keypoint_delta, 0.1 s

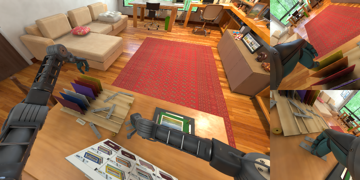R -3 652 270, -2 100 0, -33 0 94, 7, tips 15 36 124, 23 56 125, 6 58 125, -10 41 61. L -375 476 610, -1 100 -4, -34 -4 -94, 20, tips 15 -29 124, 24 -64 126, 6 -64 125, -10 -41 66. Base. Camera 668, 0 75 66, 100 0 0

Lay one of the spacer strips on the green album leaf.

R500501499498499507503499494t501509497i499497499m500496498r500500498 L500500500t500500500i500500500m500500500r500500500
